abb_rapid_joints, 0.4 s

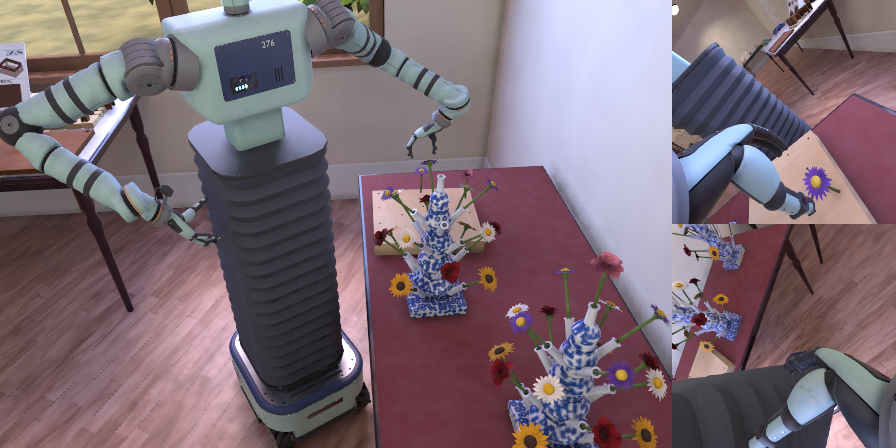R joints -28 75 -30 130 -95 39 -133, 121 -202 1001, -33 92 -22, 54 -1 -84, 81, tips 13 -10 103, 18 89 104, 3 90 105. L joints -37 49 18 81 123 -120 -107, 24 533 900, 0 0 -100, 38 93 0, 63, tips 13 -1 105, 20 -77 105, 5 -77 105. Torso joints 441. Base. Camera 1235 -427 1781, -71 37 -60, 50 87 -6
T_ROB_R: MoveAbsJ [-28.1,74.9,-29.7,129.5,-95.2,38.6,-133.3], vmax, fine, tool0;
T_ROB_R: g_MoveTo 80.6;
T_ROB_R: Set_thumb [12.6,-10.4,103.3];
T_ROB_R: Set_index [17.8,89.0,104.3];
T_ROB_R: Set_middle [3.4,89.6,105.3];
T_ROB_L: MoveAbsJ [-36.6,48.6,18.3,81.4,122.5,-119.8,-106.7], vmax, fine, tool0;
T_ROB_L: g_MoveTo 63.2;
T_ROB_L: Set_thumb [12.6,-1.1,104.7];
T_ROB_L: Set_index [19.7,-76.6,105.2];
T_ROB_L: Set_middle [5.4,-77.0,105.3];
Set_torso [440.5];
Set_base [0.0,0.0,0.0];

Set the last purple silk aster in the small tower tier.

T_ROB_R: Set_thumb [12.6,-10.3,103.3];
T_ROB_L: MoveAbsJ [-33.4,46.4,17.1,77.3,118.8,-118.8,-109.5], vmax, fine, tool0;
T_ROB_L: g_MoveTo 54.2;
T_ROB_L: Set_thumb [12.6,-5.1,104.7];
T_ROB_L: Set_index [19.7,-71.6,105.2];
T_ROB_L: Set_middle [5.5,-72.0,105.3];
Set_base [0.1,0.1,0.0];
